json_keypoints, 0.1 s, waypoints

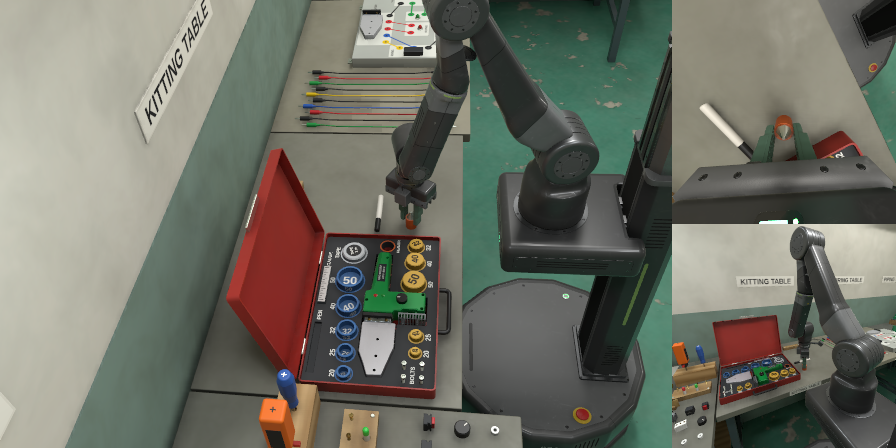R 378 1 35, 1 0 -100, -86 51 -1, 26. Base. Camera 313 1118 1191, 15 -68 -72, -99 -12 -9
{"arm": {"points": [377.3, 1.2, 154.7, 398.0, -10.6, 34.9, 358.6, 12.5, 34.5]}, "base": [0.0, 0.0, 0.000]}

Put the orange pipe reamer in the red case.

{"arm": {"points": [378.1, 1.4, 159.1, 393.6, -7.9, 39.2, 362.8, 10.1, 39.1]}, "base": [0.6, -0.8, 0.000]}
